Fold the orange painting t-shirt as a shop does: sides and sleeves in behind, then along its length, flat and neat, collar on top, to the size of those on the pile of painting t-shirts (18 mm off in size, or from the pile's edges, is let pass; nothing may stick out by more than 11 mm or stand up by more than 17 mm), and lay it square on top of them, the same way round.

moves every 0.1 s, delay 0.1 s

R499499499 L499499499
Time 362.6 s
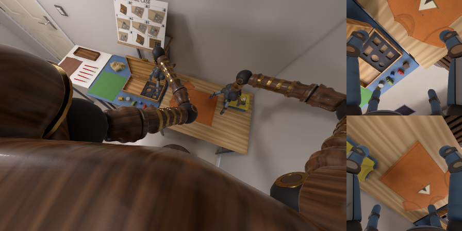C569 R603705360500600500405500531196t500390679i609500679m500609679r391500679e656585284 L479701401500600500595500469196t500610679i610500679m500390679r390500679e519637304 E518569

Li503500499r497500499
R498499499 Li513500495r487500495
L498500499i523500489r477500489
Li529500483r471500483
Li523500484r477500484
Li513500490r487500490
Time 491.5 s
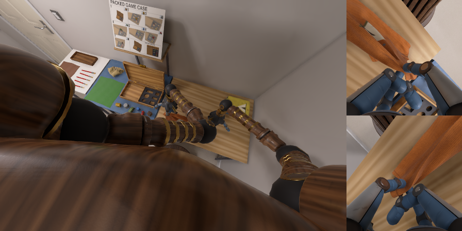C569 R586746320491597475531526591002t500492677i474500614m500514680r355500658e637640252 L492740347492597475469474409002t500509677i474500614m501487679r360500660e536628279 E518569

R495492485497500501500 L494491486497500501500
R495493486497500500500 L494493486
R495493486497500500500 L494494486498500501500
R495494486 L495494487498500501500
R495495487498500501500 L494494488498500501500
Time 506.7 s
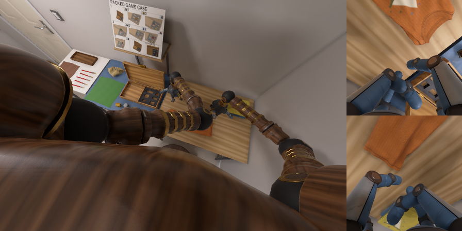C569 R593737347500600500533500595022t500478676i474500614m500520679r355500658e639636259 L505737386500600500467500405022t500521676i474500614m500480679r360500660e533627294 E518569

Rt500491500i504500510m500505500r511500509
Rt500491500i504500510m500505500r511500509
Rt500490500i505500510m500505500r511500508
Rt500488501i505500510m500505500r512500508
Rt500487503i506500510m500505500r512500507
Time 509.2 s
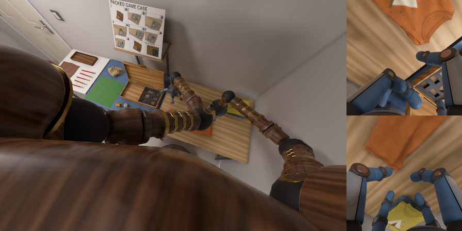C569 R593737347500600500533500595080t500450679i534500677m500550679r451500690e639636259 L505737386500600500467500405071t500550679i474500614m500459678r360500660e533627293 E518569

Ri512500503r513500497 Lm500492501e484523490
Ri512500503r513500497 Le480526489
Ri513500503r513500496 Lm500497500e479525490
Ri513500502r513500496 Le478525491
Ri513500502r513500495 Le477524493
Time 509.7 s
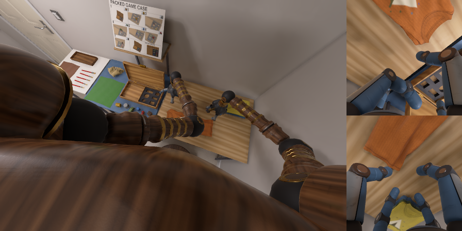C569 R593737347500600500533500595080t500450679i553500682m500550679r471500685e639636259 L505737387499600500467500405080t500550679i474500614m500450679r360500660e526637288 E518569

Ri513500501r513500495 Le476522494
Ri513500501r512500494 Le475521496
Ri513500500r512500494 Le475520497
Ri513500500r512500494 Le474519498
Ri513500499r511500493 Le474517499
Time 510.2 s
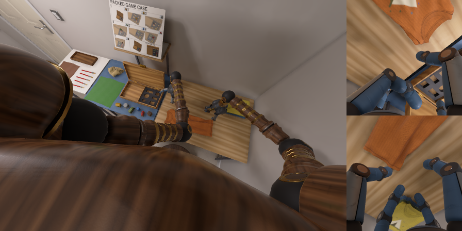C569 R593737347500600500533500595080t500450679i573500684m500550679r490500677e639636259 L505736387499600500467500405080t500550679i474500614m500450679r360500660e513650283 E518569

Ri513500499r511500493 Le474516501
Ri513500498r511500492 Le474515502
Ri513500498r511500492 Le475513503
Ri513500497r510500492 Le476511504
Ri513500497r510500491 Le477510505
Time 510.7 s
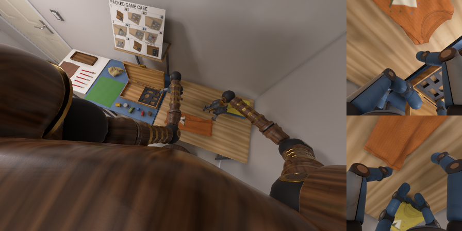C569 R593737348500600500533500595080t500450679i592500682m500550679r507500666e639636259 L506736387499600500467500405080t500550679i474500614m500450679r360500660e498659282 E518569

Ri513500496r509500491 Le478509505
Ri513500496r509500491 Le479507506
Ri513500495r509500490 Le480506506
Ri513500495r507500492 Le482505506
Ri512500494r505500493 Le484504506
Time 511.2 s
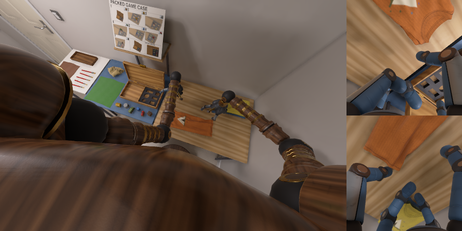C569 R593737348500600500533500595080t500450679i612500676m500550679r521500652e639636259 L506737387499600500467500405080t500550679i474500614m500450679r360500660e485664284 E518569

Ri512500494r503500495 Le486503506
Ri512500494r502500496 Le490502505
Ri512500493r501500496 L499500499
Ri512500493r501500496
Ri511500493r501500496
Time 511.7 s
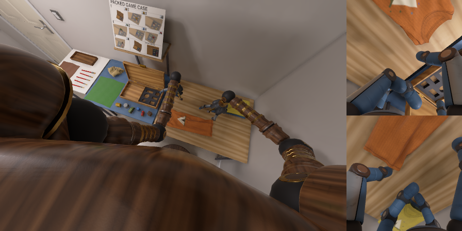C569 R593737347500600500533500595080t500450679i631500667m500550679r525500644e639636259 L506737386500600500467500405080t500550679i474500614m500450679r360500660e478666285 E518569

Ri508500495r501500496
Rr501500496
R497499499500499499500r501500496
R492501496500495499500r501500496
R486502493500491499500r500500496
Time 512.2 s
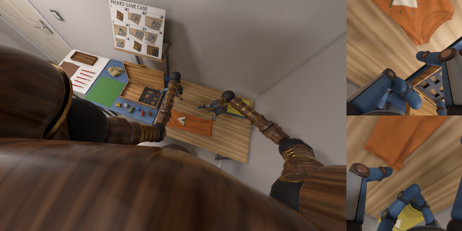C569 R592737347500600500531500595080t500450679i640500661m500550679r526500638e639636259 L506737387500600500467500405080t500550679i474500614m500450679r360500660e478666285 E518569

R483503492501488499500r500500496
R482504492501487499500r500500496
R481504491500487499500r500500496
R480505490500486499500r501500496
R479506490501485499500r500500496
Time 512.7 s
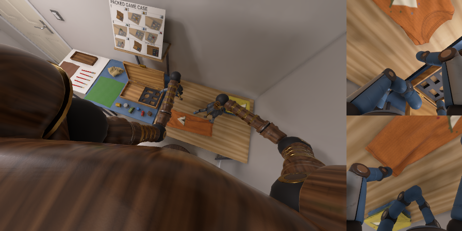C569 R583739343502600501508499600080t500450679i640500661m500550679r527500631e639635261 L506737387500600500467500405080t500550679i474500614m500450679r360500660e478666286 E518569

R478506490501485499500r500500496
R476506489500484499500r500500496
R475507488500483499500r500500496e496497514
R474508488500482499500r500500496
R474508488500482499500r500500496
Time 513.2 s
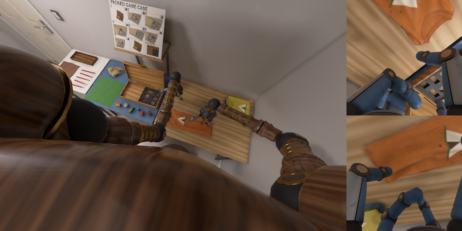C569 R571743337503600503477498597080t500450679i640500661m500550679r527500625e637635266 L506737387500600500467500405080t500550679i474500614m500450679r360500660e478666286 E518569

R473508487501482499500r500500496
R472509486501482499500r500500496
R470510485500481499500r500500496
R469510485500481499500r499500496
R469510486501482499500r499500496
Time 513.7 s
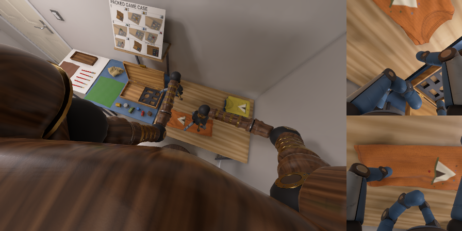C569 R556749330504600505444498583080t500450679i640500661m500550679r527500619e632635273 L506737387500600500467500405080t500550679i474500614m500450679r360500660e478666286 E518569

R470511486501482499500r499500496
R473512487500482499500r499500497e485500518
R477512488500482499500
R482511491501482500500r500500499
R487511493500483500500
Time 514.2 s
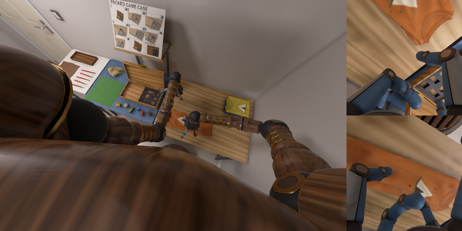C569 R542756324504600508419499558080t500450679i640500661m500550679r526500614e624637282 L506737387500600500467500405080t500550679i474500614m500450679r360500660e478666285 E518569

R490511494500484499500
R491511494501484499500
R492511495501485499500
R493511496500487499500
R494510497500489500500
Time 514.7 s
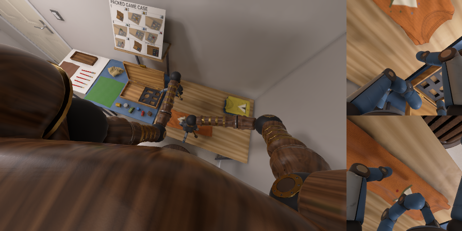C569 R537762321504599510405500531080t500450679i640500661m500550679r526500613e618636288 L506737387500600500467500405080t500550679i474500614m500450679r360500660e478666285 E518569

R497510498500491500500
R498509498
R499507498
R499503499
hold
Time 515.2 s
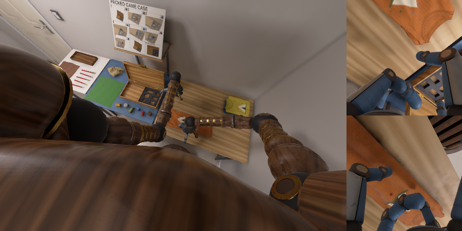C569 R536767320503599510402501521080t500450679i640500661m500550679r526500613e615637290 L506737386500600500467500405080t500550679i474500614m500450679r360500660e478666285 E518569

hold
R499504499
R500508499
R500511499
R500512499
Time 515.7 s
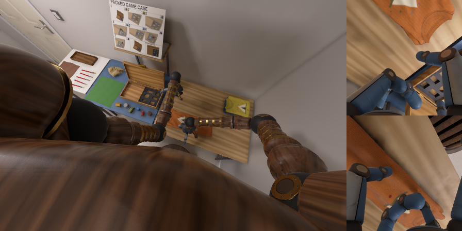C569 R535770320503600510402500521080t500450679i640500661m500550679r526500613e614638290 L506737387500600500467500405080t500550679i474500614m500450679r360500660e478666285 E518569

R499511499e493503502
R499509499
hold
R500501499
hold
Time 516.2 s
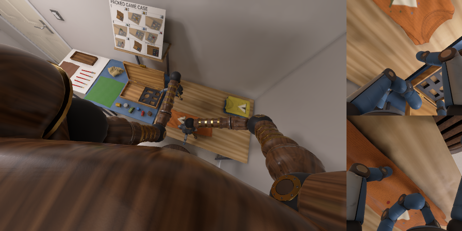C569 R535775320503599510402500521080t500450679i640500661m500550679r526500613e611640290 L506737387500600500467500405080t500550679i474500614m500450679r360500660e478666285 E518569

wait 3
R500500500
R500501500
R499501499
R499501499
R500501499
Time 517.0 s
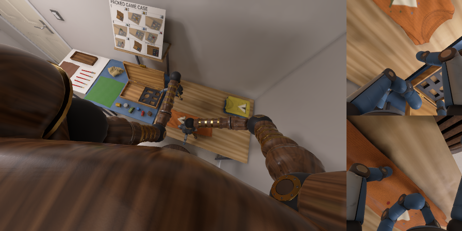C569 R535775320503600510402500521080t500450679i640500661m500550679r526500613e611640290 L506737387500600500467500405080t500550679i474500614m500450679r360500660e478666285 E518569

R500501499
R500501500
R499501499
R499501497
R499501496
